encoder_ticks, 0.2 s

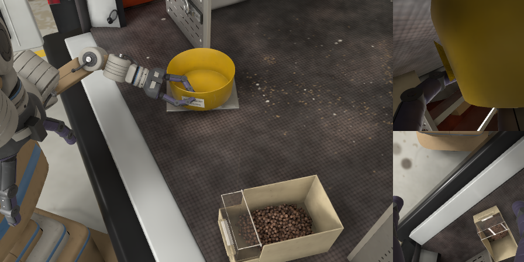R joints 163 -18 -121 52 63 107 -148, 280 49 424, 0 0 -100, 0 100 0, 126, tips 0 -74 146, 0 74 147. L joints -26 18 70 124 -55 -10 -65, 320 581 95, 91 19 -38, 0 90 44, 0, tips 0 8 145, 0 -5 146. Torso joints 195. Camera 597 -159 888, -21 60 -77, 94 33 -1
3904,1847,672,2645,2768,3271,359,126,0,-74,146,0,74,147,1753,2257,2845,3459,1426,1935,1305,0,0,8,145,0,-5,146,195

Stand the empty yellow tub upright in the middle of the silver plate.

3905,1847,672,2646,2768,3271,359,126,0,-74,146,0,74,147,1763,2237,2825,3440,1439,1937,1259,1,0,-19,128,0,33,116,195
